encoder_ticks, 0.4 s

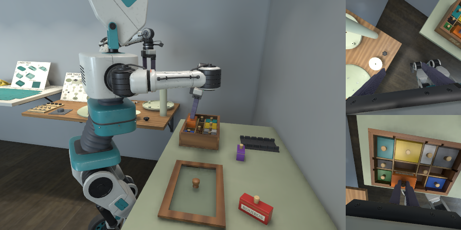R joints 92 22 -92 84 102 -87 101, 468 -52 100, -13 12 -98, -64 -77 -1, 15. L joints 141 66 -114 113 -63 104 -134, 359 320 276, 0 0 -100, 0 -100 0, 128. Torso joints 324. Camera -147 -982 480, 44 84 -32, 89 -46 2
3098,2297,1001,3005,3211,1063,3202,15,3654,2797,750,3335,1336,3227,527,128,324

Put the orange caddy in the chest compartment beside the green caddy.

3071,2295,990,3004,3189,1085,3199,0,3654,2798,750,3335,1336,3227,527,128,324
